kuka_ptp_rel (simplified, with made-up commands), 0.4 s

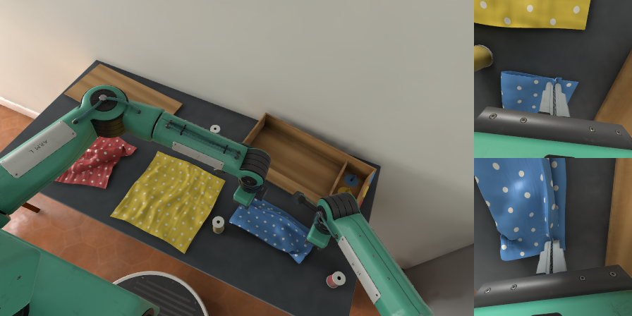R joints 109 76 -123 116 -91 75 -44, 474 -426 868, -1 1 -100, 99 -13 -1, 2. L joints 91 -12 -102 75 93 -78 -11, 505 -214 865, 1 0 -100, 99 -13 1, 2. Torso joints 585. Base. Camera 144 -285 1706, 49 16 -85, 38 -92 5

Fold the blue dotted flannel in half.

R: PTP_REL {A1 -0.14, A2 -0.11, A3 0.01, A4 -0.13, A5 0.09, A6 -0.01, A7 -0.06}
R: GRIP(32.4)
L: PTP_REL {A1 -0.13, A2 -0.08, A3 -0.06, A4 -0.18, A5 -0.07, A6 0.01, A7 -0.16}
L: GRIP(32.1)
